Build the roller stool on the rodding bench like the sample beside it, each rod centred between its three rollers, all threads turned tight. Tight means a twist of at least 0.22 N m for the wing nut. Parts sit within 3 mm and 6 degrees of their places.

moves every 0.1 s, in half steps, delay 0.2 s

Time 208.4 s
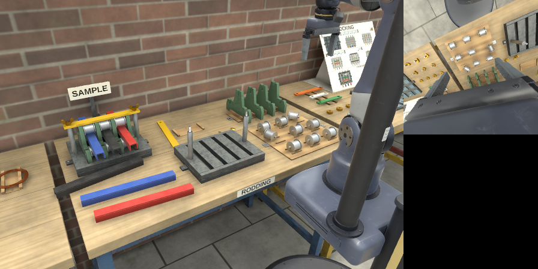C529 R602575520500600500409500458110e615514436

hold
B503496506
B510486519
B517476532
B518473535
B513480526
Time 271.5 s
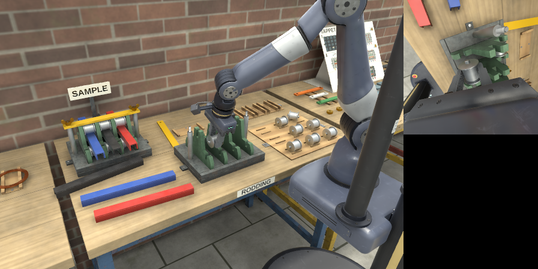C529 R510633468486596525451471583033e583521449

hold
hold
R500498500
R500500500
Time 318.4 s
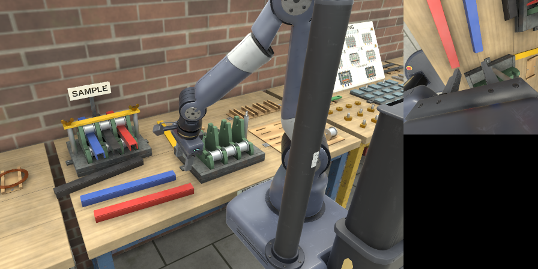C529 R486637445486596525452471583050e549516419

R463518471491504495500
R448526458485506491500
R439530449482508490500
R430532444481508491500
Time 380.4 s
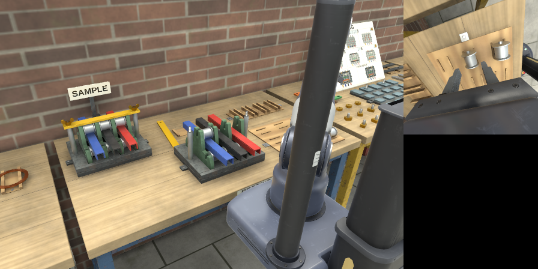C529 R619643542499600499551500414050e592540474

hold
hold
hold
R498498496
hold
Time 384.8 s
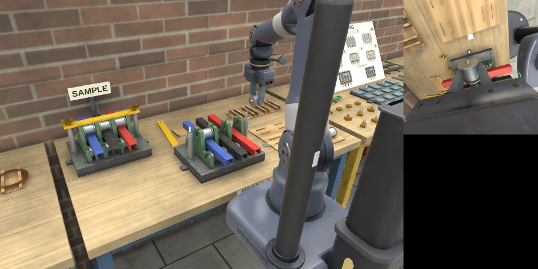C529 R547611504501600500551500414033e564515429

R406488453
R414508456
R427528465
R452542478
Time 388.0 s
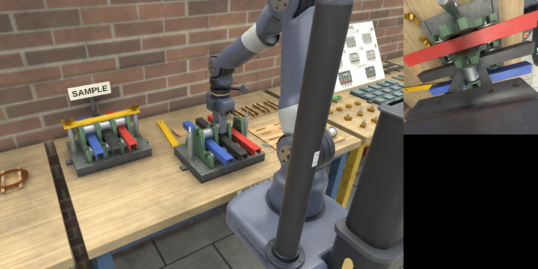C529 R515632488500600499550500413033e553517435

hold
R500500500500500500517
hold
hold
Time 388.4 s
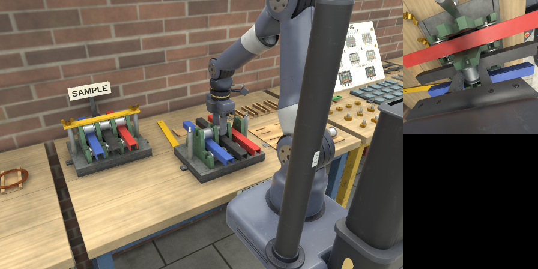C529 R515633487500600499550500414033e552517436

hold
R502488499
R502464499
R510440502
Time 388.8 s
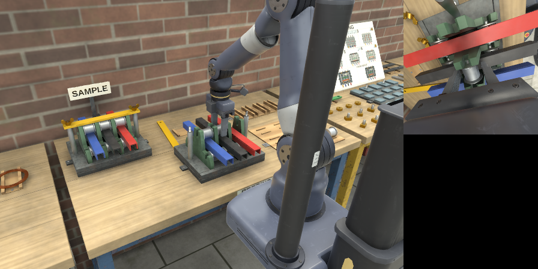C529 R515633488500600499550500414050e552518436

R522422505
R543424511
R570442519
R589466525
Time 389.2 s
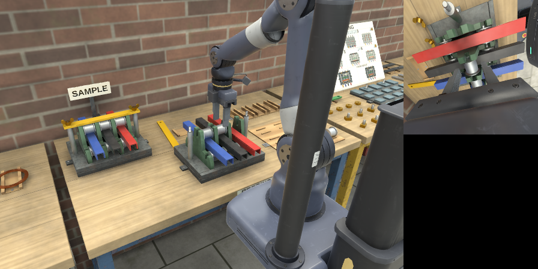C529 R517622488500600500550500413050e557515430

R597488528
R599506529
R602516530
R599522529
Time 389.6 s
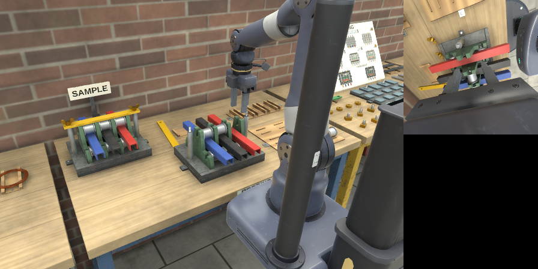C529 R537613494499600499550500413050e564514424

R599528529
R597532530
R597534528
R597536528
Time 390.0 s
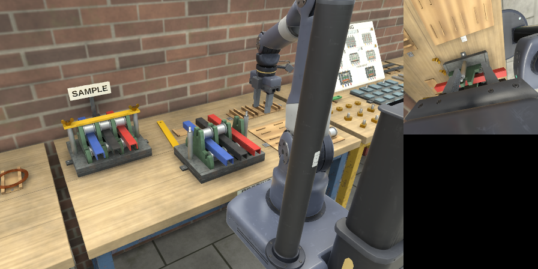C529 R559618501499600499550500413050e566515430

R597536528
R595536529
R595536529
R595536529
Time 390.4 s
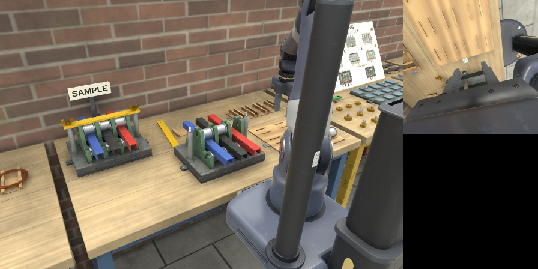C529 R577625506499600499550500413050e570517438

R594536527
R595536529501500497500
R595534529
R592534528
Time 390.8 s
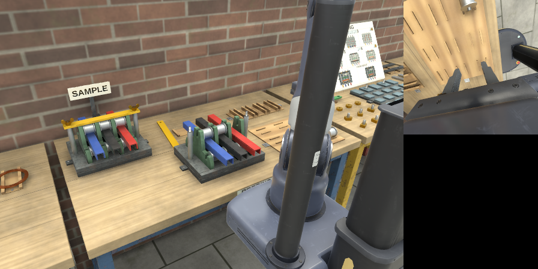C529 R598632513499600499550500413050e578521449

R589532525
R579530523
R564524519
R549518515
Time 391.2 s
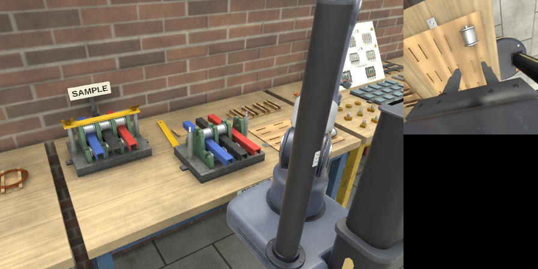C529 R618640519499600499550500414050e589528459

R538512511
R525508506
hold
hold
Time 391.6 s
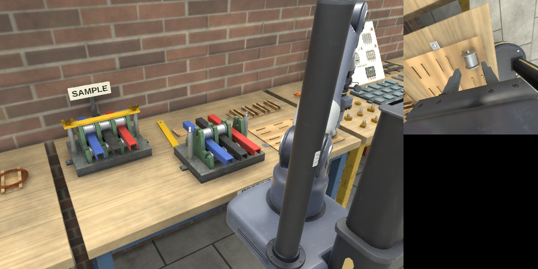C529 R631645523500600499550500413050e597535465

hold
hold
hold
R497500499
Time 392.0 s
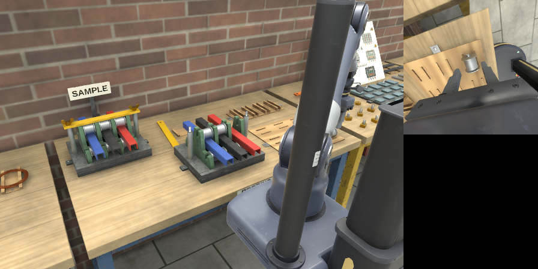C529 R631645523500600499550500413050e597535465

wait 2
R499498498
hold
R499502498
R499520498
R499536498
R499538498
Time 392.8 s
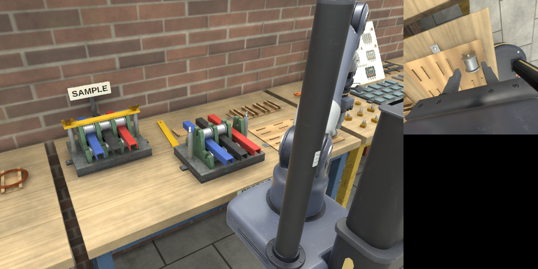C529 R631646523500600499550500413050e597535465

R500534500
R500528500
R500522500
R497512499
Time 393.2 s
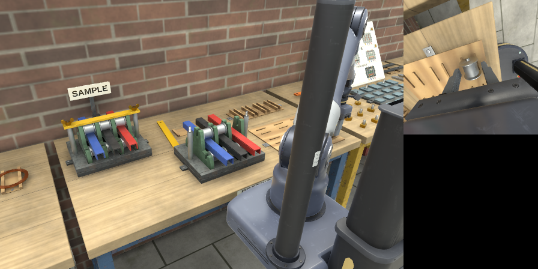C529 R631655523500600499550499414050e599539469

hold
hold
hold
R499498498502498499460
R499498498502498499460
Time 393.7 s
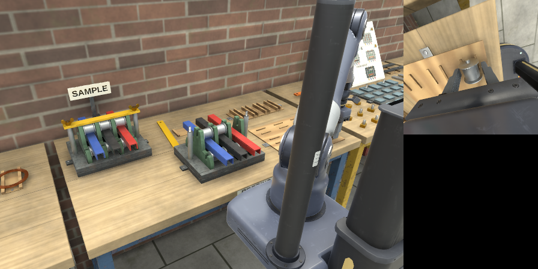C529 R631656523500600499550499414050e599539469

R499498498500500500460
R500500500500502500460
R500500500
R500500500500500500500
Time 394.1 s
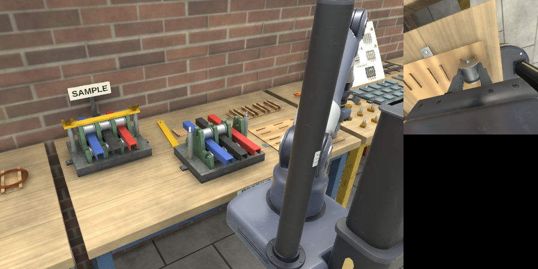C529 R631656523500600500551500414033e599539469

R499490498
R497470499
R482452495
R454442486
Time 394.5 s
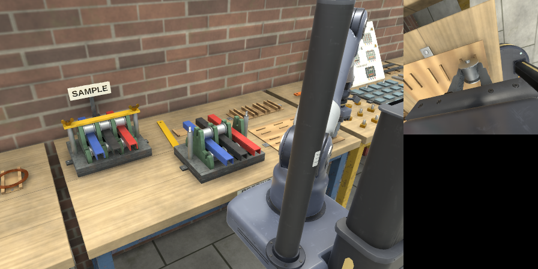C529 R631655523500600500550500414033e599539469

R428442478
R414448476
R407452474
R405454475
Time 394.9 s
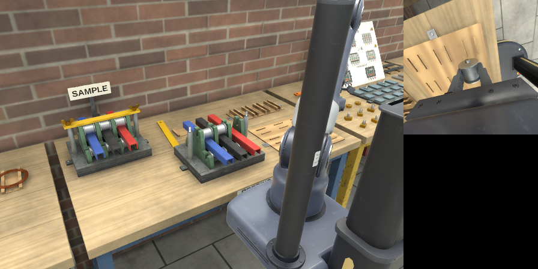C529 R619644520500600500550500414033e592531462

R404454473
R406454473
R404454473
R407454474
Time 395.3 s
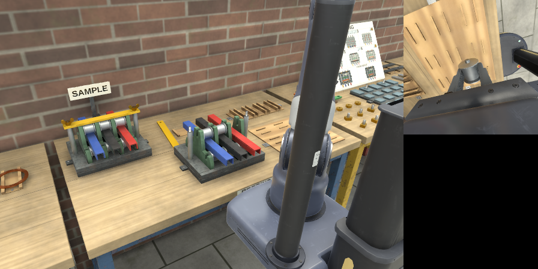C529 R596632513501600500550500414033e577521449

R407454474
R407454474
R405454475
R404454473
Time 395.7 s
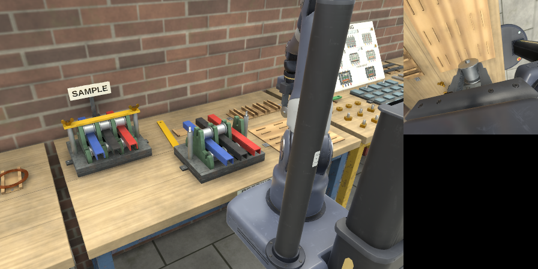C529 R578624509501600500550500414033e571517440

R404456473
R405458475
R403462476
R402470474
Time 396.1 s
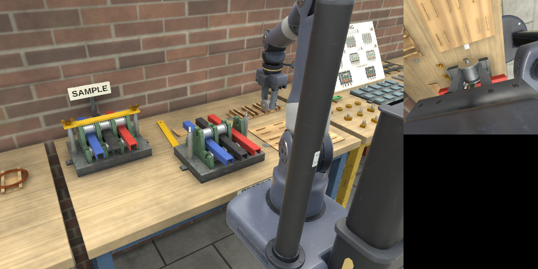C529 R557614502501600500550500414033e566515429

R403484476
R409500478
R428518482
R453534489
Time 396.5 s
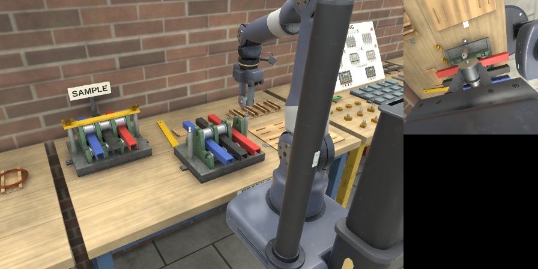C529 R536610497501600500550500414033e564514425

R476540496
R491536500
R498524501
R500510500
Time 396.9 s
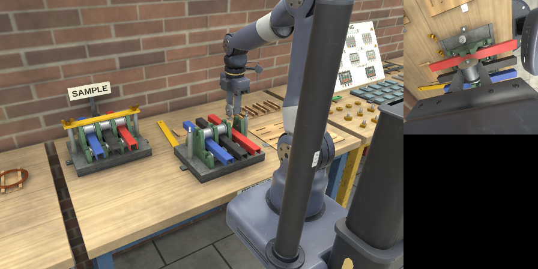C529 R527617494501600500550500414033e560515428

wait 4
R502498499
R504498500
hold
hold
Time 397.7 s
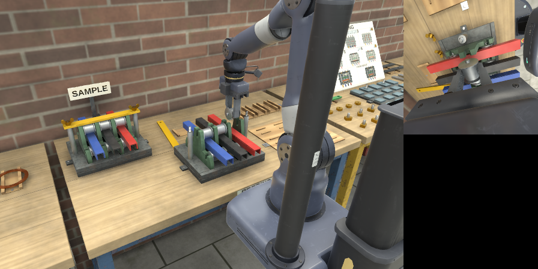C529 R527620495501600500550500414033e559515430

hold
R500502500498500501500
R499506498
R500512500
R502516499
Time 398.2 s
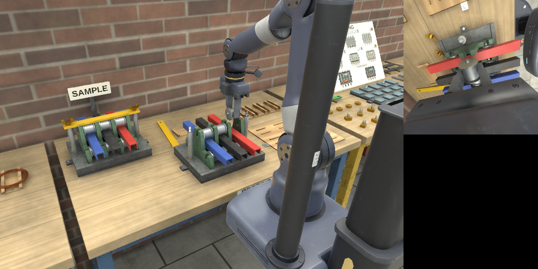C529 R527620495500600500550499414033e559515431

R502520499
R502520499
R500520500
R500522500
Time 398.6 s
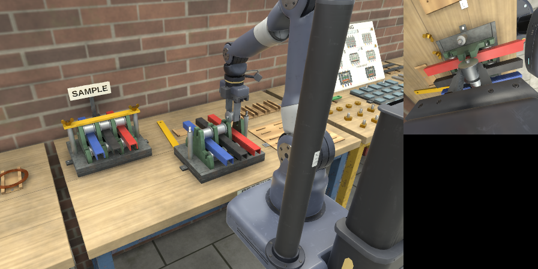C529 R527624494500600499550499414033e558516433

R500522500
R502522499
R502520499
R502518499
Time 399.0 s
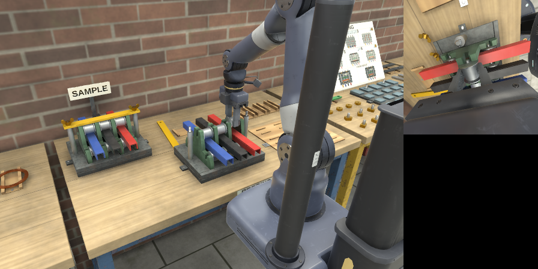C529 R527630495500600499550499414033e556517437

hold
hold
R500502500500500500511
hold
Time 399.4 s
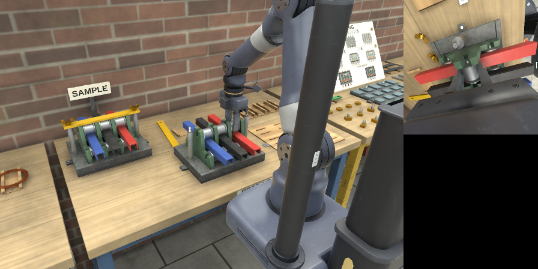C529 R527633495500600499550499414033e555518438

hold
hold
R502494499
R502474499
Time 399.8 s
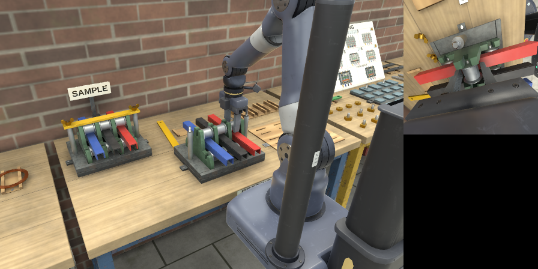C529 R527634495500600499550499414044e555518438

R498452501500496500500
R484440509500484500500
R468442521500472500500
R450466534500464500500
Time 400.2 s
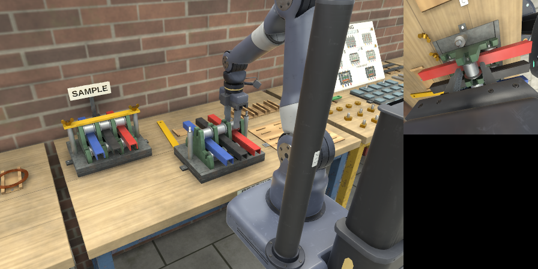C529 R527628495500600499551499414044e557517435

R437490544500462500500
R431508547500462500500
R433516546501464502500
R435520545501464502500
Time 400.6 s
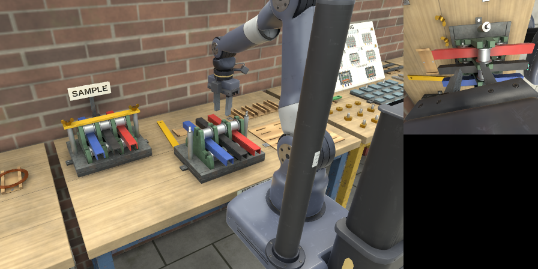C529 R514621503501600499573499432044e551519442

R435522545501462502500
R436524543500464500500
R436526543500464500500
R435526545501464502500
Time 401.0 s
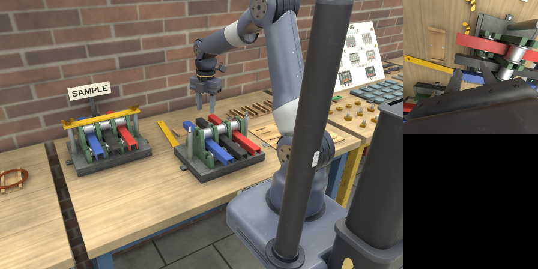C529 R501625512501600499588499452044e543524450

R435524545501462502500
R436524543501462502500
R438526542501464502500
R438528542501464502500
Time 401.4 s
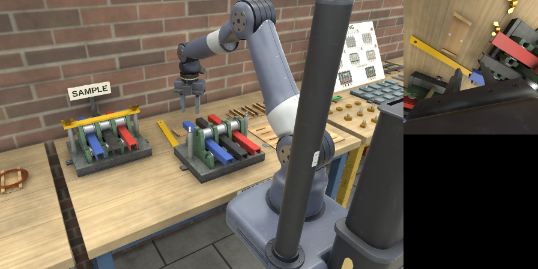C529 R487631521501600499598499479044e532534461

R437532540500464500500
R439538539502464499500
R444544532503464501500
R455548523501468502500
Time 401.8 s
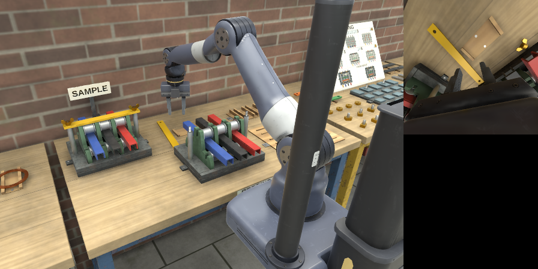C529 R472638530501600499600499507044e522547470

R469550514501472502500
R484544503501476502500
R496534495501482502500
R500520496
